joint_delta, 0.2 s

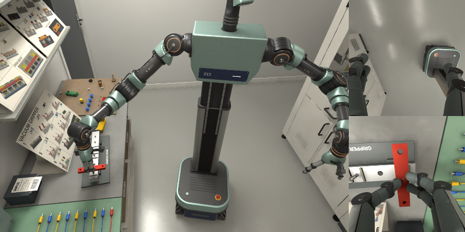R joints 22 44 61 -139 88 140, 487 -585 120, 4 0 -100, 94 35 4, 7, tips 0 -18 143, 12 6 145, -12 6 145. L joints -13 64 100 -118 81 -81, 378 502 139, 0 0 -100, 0 -100 0, 126, tips 0 75 145, 12 -74 147, -12 -74 147. Torso joints 880. Base. Camera 1093 -106 1046, -74 -10 -66, -14 99 1

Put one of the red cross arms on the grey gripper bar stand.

R499500502500500501493t500516493i500487494m500488494 L499502501501498501500 B500500500
